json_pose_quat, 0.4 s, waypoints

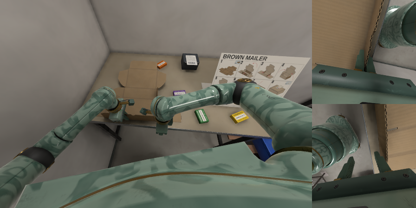R 302 -70 835, 0 0 -100, 97 -25 0, 55. L 402 111 807, -3 -20 -98, -97 25 -2, 3. Base. Camera 132 -12 1359, 51 -9 -85, -17 -98 0
{"right": {"position": [0.302, -0.070, 0.835], "rotation": [0.001, 0.792, 0.610, -0.001], "gripper": 0.055}, "left": {"position": [0.402, 0.111, 0.807], "rotation": [0.075, 0.610, -0.786, 0.071], "gripper": 0.003}, "base": [0.000, 0.000, 0.000]}

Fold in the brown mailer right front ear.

{"right": {"position": [0.346, -0.071, 0.816], "rotation": [0.001, 0.792, 0.611, -0.003]}, "left": {"position": [0.401, 0.110, 0.801], "rotation": [0.076, 0.611, -0.785, 0.068], "gripper": 0.000}}
